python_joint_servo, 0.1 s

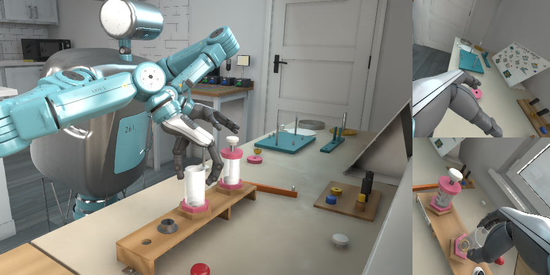R joints 85 77 -54 131 68 -79 47, 504 -311 126, -1 -1 -100, 100 7 -1, 50, tips 16 13 124, 24 78 125, 6 79 125. L joints 136 3 -119 144 64 -110 -116, 464 92 135, 84 -32 -43, -25 -94 22, 96, tips 15 12 123, 21 -106 124, 4 -106 125. Torso joints 136. Base. Camera 741 -943 400, -31 91 -27, 95 32 2
right.servo_j([1.482, 1.345, -0.940, 2.278, 1.195, -1.383, 0.828])
right.gripper.move(0.050)
right.move_thumb(0.016, 0.013, 0.124)
right.move_index(0.024, 0.078, 0.125)
right.move_middle(0.006, 0.079, 0.125)
left.servo_j([2.367, 0.047, -2.073, 2.513, 1.112, -1.914, -2.020])
left.gripper.move(0.096)
left.move_thumb(0.015, 0.012, 0.123)
left.move_index(0.021, -0.106, 0.124)
left.move_middle(0.004, -0.106, 0.125)
torso.move(0.136)
base.move(0.000, 0.000, 0.000)

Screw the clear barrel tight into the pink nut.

right.servo_j([1.438, 1.403, -0.910, 2.146, 1.499, -1.172, 0.231])
right.move_thumb(0.015, 0.014, 0.125)
right.move_index(0.024, 0.079, 0.125)
left.servo_j([2.367, 0.047, -2.074, 2.512, 1.112, -1.913, -2.020])
